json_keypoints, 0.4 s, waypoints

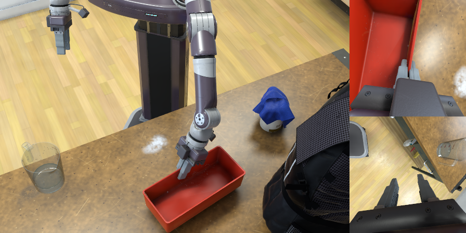R 395 -166 1177, 39 11 -91, 88 23 41, 45. L 636 349 989, 42 -23 -88, -58 -81 -7, 7. Camera 1429 597 2260, -61 -21 -76, -32 95 0
{"right": {"points": [347.9, -179.2, 1286.4, 366.3, -173.2, 1163.5, 423.8, -158.1, 1190.2]}, "left": {"points": [586.2, 376.1, 1094.9, 628.7, 338.0, 988.5, 644.3, 360.0, 990.3]}}

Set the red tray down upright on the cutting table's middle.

{"right": {"points": [347.7, -179.1, 1286.4, 366.1, -173.0, 1163.6, 423.6, -158.0, 1190.3]}, "left": {"points": [586.3, 376.3, 1088.3, 631.0, 341.2, 982.1, 642.7, 357.7, 983.5]}}
